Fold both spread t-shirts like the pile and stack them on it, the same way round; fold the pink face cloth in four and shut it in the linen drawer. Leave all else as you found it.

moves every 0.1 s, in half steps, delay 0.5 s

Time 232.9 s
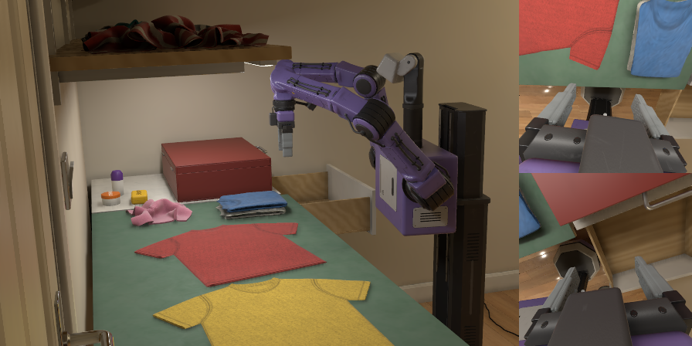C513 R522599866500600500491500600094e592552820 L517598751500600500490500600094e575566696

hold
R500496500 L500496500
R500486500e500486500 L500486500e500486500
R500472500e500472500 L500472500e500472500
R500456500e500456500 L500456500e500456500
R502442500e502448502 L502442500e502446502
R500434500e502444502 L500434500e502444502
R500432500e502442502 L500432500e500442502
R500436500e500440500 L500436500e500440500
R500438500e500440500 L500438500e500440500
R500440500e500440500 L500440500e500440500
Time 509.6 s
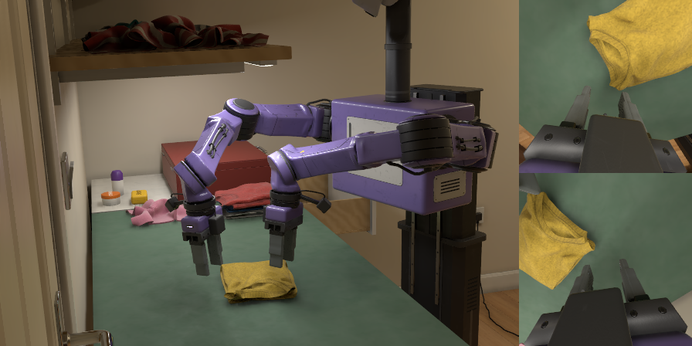C513 R469630594509599505453509412046e485559671 L509630599492600495546508588048e574554547

hold
hold
hold
L505496505
hold
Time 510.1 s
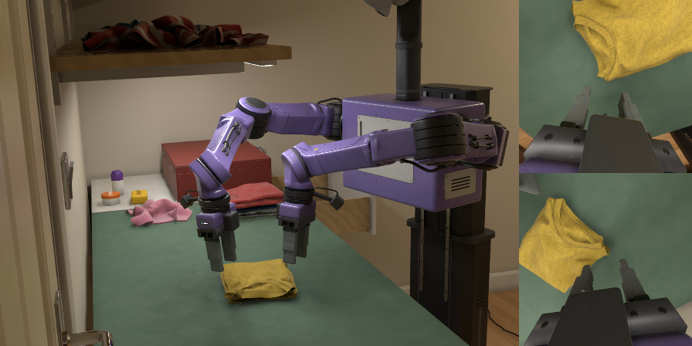C513 R478629600509600505453508412046e494559676 L518629605491599495546509588048e582554553

hold
hold
hold
hold
hold
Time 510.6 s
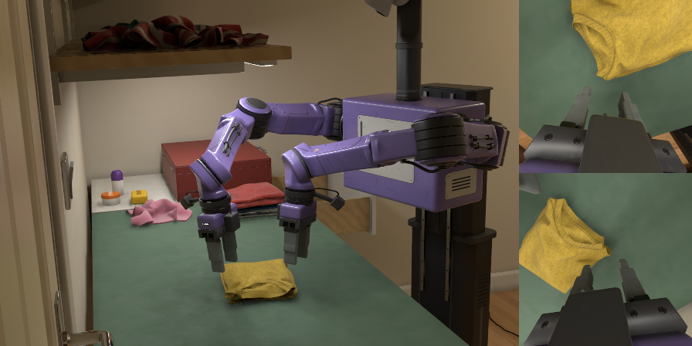C513 R477630600509599505453509412046e494559677 L517630604492600495546508588048e582554553

hold
hold
R500500500500502500500 L500500500500502500500
R500502502502512500500 L500502502498512500500
R501502504504522499500 L499504506496522501500
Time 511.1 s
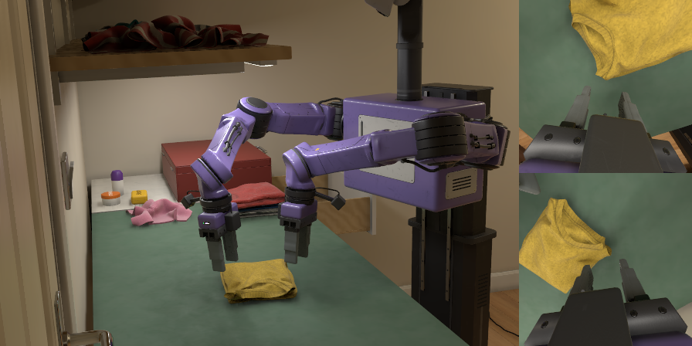C513 R477630600509599505453509412046e494559677 L517630605492600495546508588048e582554553

R501506506504532499500 L497506508494532501500
R503508508506538499500 L495508509494538501500
R502512512506542499500 L494512511494542501500e494518499
R504514513508544497500 L494514511494544503500e494522499
R504516515508546497500 L494516513494546503500e492524501
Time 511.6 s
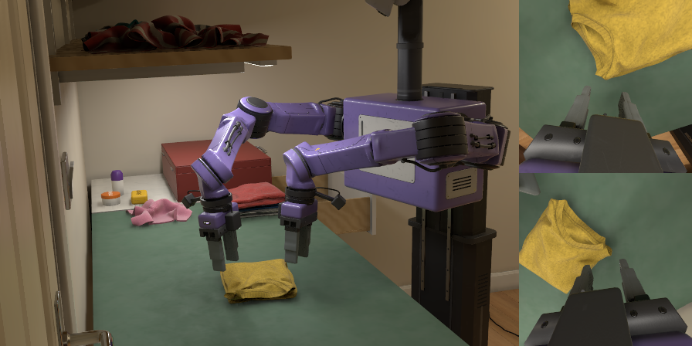C513 R477630600509599505452509413046e494559677 L517630605491600495548508587048e582554553

R504518515508546497503 L494518515492548503500e492524501
R504520517506548499500 L494520515492548503500
R503522519506548499500 L494522515492548503500
R503522519506548497500 L494522515494546503500
R505524519505546497500 L494524517495546503500
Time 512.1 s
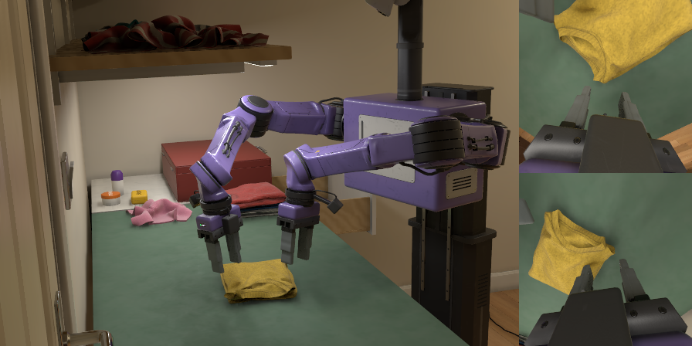C513 R478632602512599506432513428046e494558677 L516632606489599494568512572048e581557553

R506524517503544496500e488504516 L494526517497546506500
R507528519503542496500 L492528517497544506500
R507528519503540494500 L491528519499542506500e498534500
R507528519501536494500 L492526517499536504500e498534500
R504518515501526496500 L496518512500526502500
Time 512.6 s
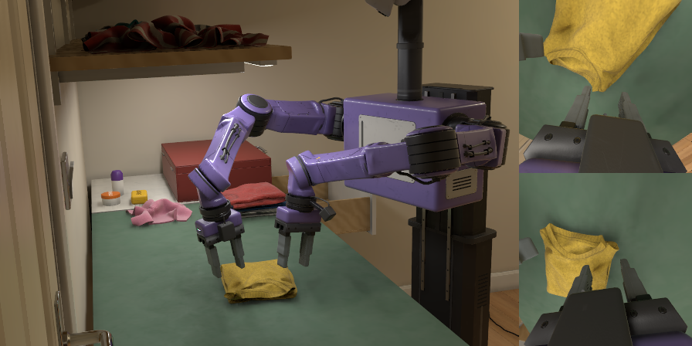C513 R479636605515599507412517455049e493557678 L515636609485599493587517546048e579561554

R503510508 L497510506500514502500
hold
hold
hold
hold
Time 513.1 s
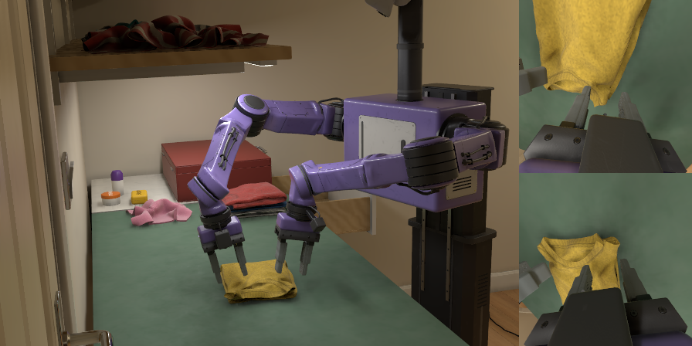C513 R480641609520598504404520482049e491558682 L513641613480598496596520518048e578567554

R495514503500500500494 L499514504
R493526505 L497526506
R493538505 L497538506
R496540501 L497540504
R498538502 L500538500
R500530500500500502495 L500530500500500500494
